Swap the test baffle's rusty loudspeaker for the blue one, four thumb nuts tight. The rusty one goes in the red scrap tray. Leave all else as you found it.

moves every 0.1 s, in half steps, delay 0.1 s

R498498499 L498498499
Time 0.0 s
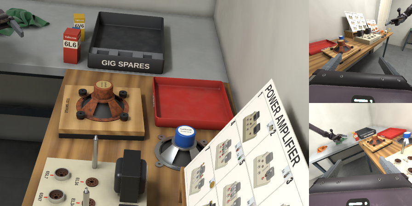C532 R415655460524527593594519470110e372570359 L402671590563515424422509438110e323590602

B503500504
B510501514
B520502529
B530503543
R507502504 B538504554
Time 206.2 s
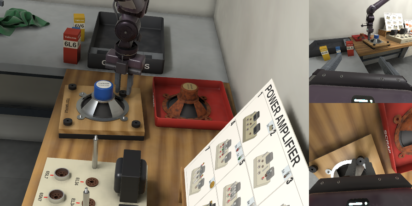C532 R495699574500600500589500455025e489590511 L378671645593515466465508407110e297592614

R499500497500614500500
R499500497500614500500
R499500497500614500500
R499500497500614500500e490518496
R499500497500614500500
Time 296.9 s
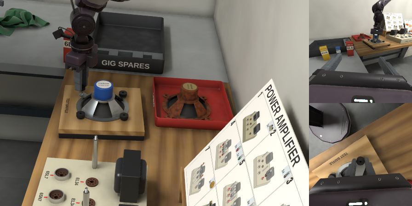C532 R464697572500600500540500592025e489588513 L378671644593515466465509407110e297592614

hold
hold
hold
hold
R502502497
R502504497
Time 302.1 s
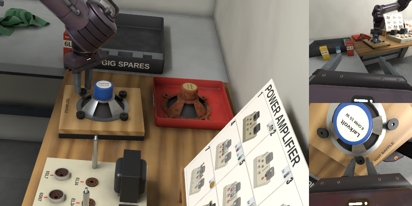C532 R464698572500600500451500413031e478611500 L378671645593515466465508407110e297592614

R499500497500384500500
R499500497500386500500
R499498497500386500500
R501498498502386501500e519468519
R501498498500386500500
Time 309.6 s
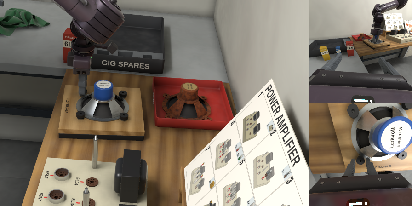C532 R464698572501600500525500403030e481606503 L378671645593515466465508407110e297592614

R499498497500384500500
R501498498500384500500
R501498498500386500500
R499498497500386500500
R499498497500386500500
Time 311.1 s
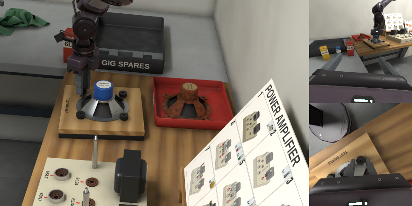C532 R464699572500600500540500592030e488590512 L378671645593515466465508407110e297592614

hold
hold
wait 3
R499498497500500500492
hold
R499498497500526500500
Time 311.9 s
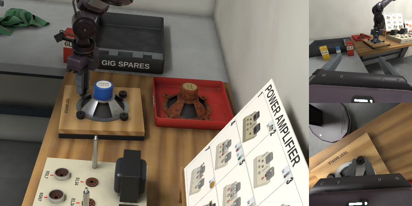C532 R464699572500600500540500592023e488590513 L378671645593515466465508407110e297592614

R499498497502572501500
R499498497502604501500
R499498497500614500500
R499498497500614500500
R499498497500614500500
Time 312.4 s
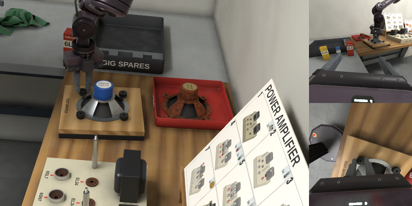C532 R464699572500600500597500526023e486597508 L378671645593515466465508407110e297592614

R499498497500614500500
R499500497500616500500
R499498497500616500500
R499498497500614500500
R499498497500614500500
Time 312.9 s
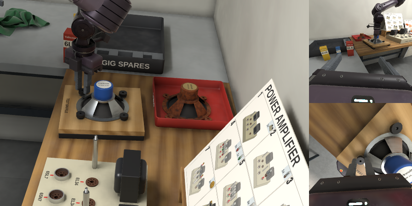C532 R464699572500600500567500426023e483604503 L378671645593515466465508407110e297592614

R499498497500614500500
R499498497500614500500
R499498497500614500500
R499500497500614500500
R499500497500616500500
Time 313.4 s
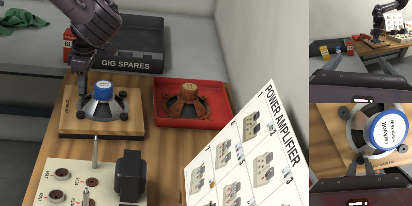C532 R464699572500600500466500406023e478611500 L378671645593515466465508407110e297592614

R499500497500616500500
R499498497500614500500
R499498497500614500500
R499498497500614500500
R499498497502614501500
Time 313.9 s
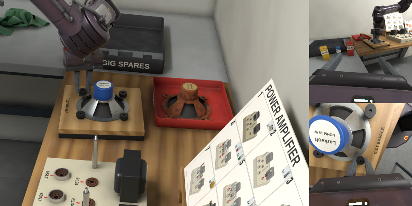C532 R464699572500600500401500487023e471618498 L378671645593515466465508407110e297592614

R499498497502614501500
R499498497500614500500
R499498497500614500500
R499498497500590500500
R499498497500542500500
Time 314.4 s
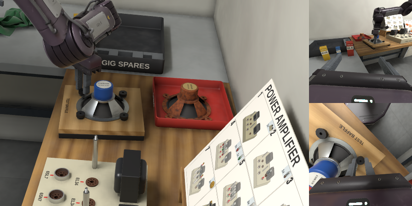C532 R464699572500600500437500578023e463624496 L378671645593515466465508407110e297592614

R499498497500510500500
hold
hold
R499498497500500500510
R499498497500500500507
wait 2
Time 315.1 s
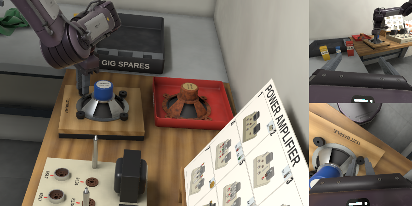C532 R464699572500600500441500580032e462624496 L378671645593515466465508407110e297592614

R500498496500474500500
R499496497500428500500
R501494498500396500500
R500496496500386500500
R500500496500386500500
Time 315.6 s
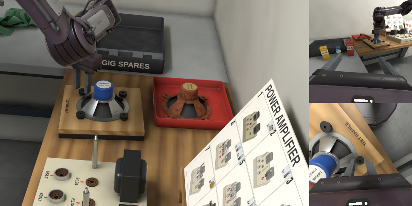C532 R464698572500600500406500535030e468620497 L378671645593515466465508407110e297592614

R499500497500386500500
R498498499500386500500
R501498498500386500500
R501498498500384500500
R499498497500384500500
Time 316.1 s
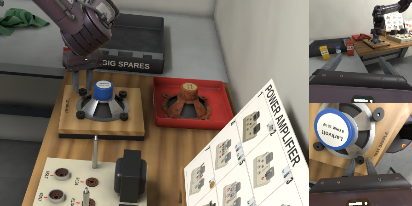C532 R464698572501600500426500433030e476614499 L378671645593515466465508407110e297592614

R500498496500386500500
R499498497500386500500
R499498497500386500500
R501498498500386500500
R501500498500386500500
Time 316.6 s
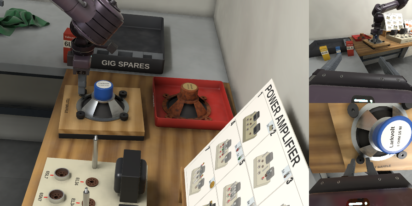C532 R464698572500600500525500403030e481607502 L378671645593515466465508407110e297592614

R499500497500386500500
R499498497500386500500
R499498497500386500500
R499498497500386500500
R501498498500386500500
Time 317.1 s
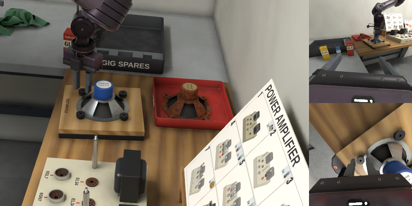C532 R464698572501600500597499478030e485600506 L378671645593515466465508407110e297592614

R501498498500384500500
R499500497500384500500
R499500497499386502500
R499500497499386502500
R501500498500412500500
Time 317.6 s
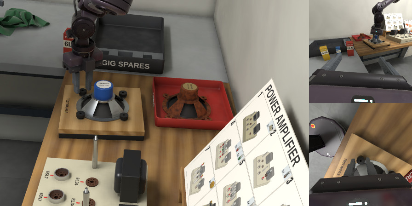C532 R464699572500600500565500576030e488592511 L378671645593515466465508407110e297592614

R500500496500458500500
hold
hold
hold
R501500498502500501486
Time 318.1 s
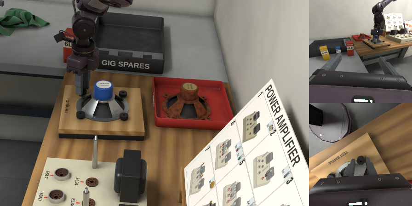C532 R464699571500600500540500592030e488591512 L378671645593515466465508407110e297592614

hold
hold
hold
hold
hold
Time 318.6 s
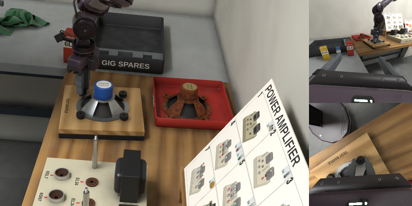C532 R464699572500600500539500592025e488591512 L378671645593515466465508407110e297592614

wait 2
R499498497500526500500
R499500497500572500500
R499500497500604500500
R499500497500614500500
R499500497500616500500
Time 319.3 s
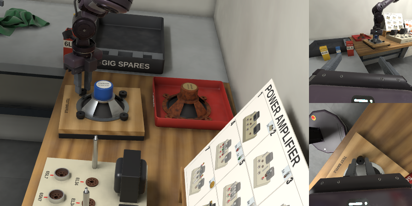C532 R464699572500600500583500556025e487596508 L378671645593515466465508407110e297592614

R499500497500614500500
R499500497500614500500
R499500497500614500500
R499500497500616500500
R499500497500616500500
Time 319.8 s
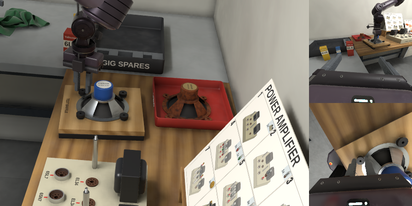C532 R464699572500600500588500452025e483604504 L378671645593515466465508407110e297592614

R499500497500614500500
R501500498501614498500
R501500498500614500500
R501500498500614500500
R501500498500616500500
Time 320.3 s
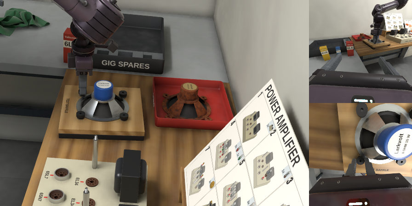C532 R464699572500600500498500400025e478611501 L378671645593515466465509407110e297592614

R501500498500616500500
R499500497500614500500
R499500497500614500500
R499498497500614500500
R499500497500614500500
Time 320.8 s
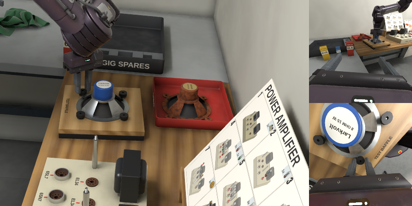C532 R464699572500600500410500456025e472617498 L378671645593515466465508407110e297592614

R499500497501614498500
R499500497501614498500
R499500497502614501500
R499498497502614501500
R499498497500590500500
